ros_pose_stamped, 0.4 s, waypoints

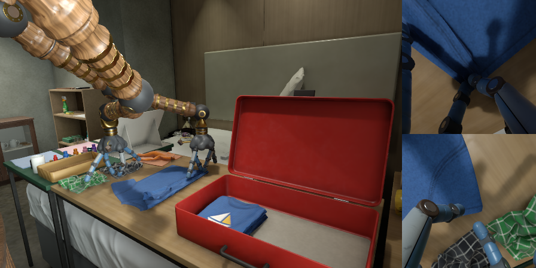R 410 401 68, 0 0 -100, -32 95 0, 27, tips 0 -23 179, 146 0 157, 0 23 179, -146 0 158. L 794 226 35, 0 0 -100, -31 95 0, 0, tips 0 12 182, 125 0 174, 0 -6 182, -117 0 177. Base. Camera 54 -756 502, 58 78 -23, 79 -61 -4
right_pose: {position: {x: 0.4100, y: 0.4006, z: 0.0684}, orientation: {x: -0.161, y: 0.987, z: 0.000, w: 0.002}}
right_gripper: {position: 0.0272}
right_thumb: {thumb_x: 0.0000, thumb_y: -0.0234, thumb_z: 0.1788}
right_index: {index_x: 0.1457, index_y: 0.0000, index_z: 0.1573}
right_middle: {middle_x: -0.0002, middle_y: 0.0234, middle_z: 0.1788}
right_ring: {ring_x: -0.1458, ring_y: 0.0000, ring_z: 0.1576}
left_pose: {position: {x: 0.7941, y: 0.2259, z: 0.0347}, orientation: {x: 0.159, y: -0.987, z: -0.001, w: 0.002}}
left_gripper: {position: 0.0000}
left_thumb: {thumb_x: 0.0000, thumb_y: 0.0116, thumb_z: 0.1820}
left_index: {index_x: 0.1250, index_y: 0.0000, index_z: 0.1736}
left_middle: {middle_x: -0.0005, middle_y: -0.0064, middle_z: 0.1823}
left_ring: {ring_x: -0.1173, ring_y: 0.0000, ring_z: 0.1766}
base: {forward: 0.0000, left: 0.0000, turn_left: 0.000}

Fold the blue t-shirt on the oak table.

right_pose: {position: {x: 0.4101, y: 0.4006, z: 0.0684}, orientation: {x: -0.161, y: 0.987, z: -0.001, w: 0.002}}
right_gripper: {position: 0.0276}
right_thumb: {thumb_x: 0.0000, thumb_y: -0.0240, thumb_z: 0.1793}
right_index: {index_x: 0.1456, index_y: 0.0000, index_z: 0.1578}
right_middle: {middle_x: -0.0002, middle_y: 0.0239, middle_z: 0.1793}
right_ring: {ring_x: -0.1456, ring_y: 0.0000, ring_z: 0.1578}
left_pose: {position: {x: 0.7923, y: 0.2314, z: 0.0323}, orientation: {x: 0.159, y: -0.987, z: -0.001, w: 0.002}}
left_gripper: {position: 0.0347}
left_thumb: {thumb_x: 0.0000, thumb_y: 0.0251, thumb_z: 0.1791}
left_index: {index_x: 0.1460, index_y: 0.0000, index_z: 0.1570}
left_middle: {middle_x: 0.0001, middle_y: -0.0277, middle_z: 0.1808}
left_ring: {ring_x: -0.1455, ring_y: 0.0000, ring_z: 0.1578}
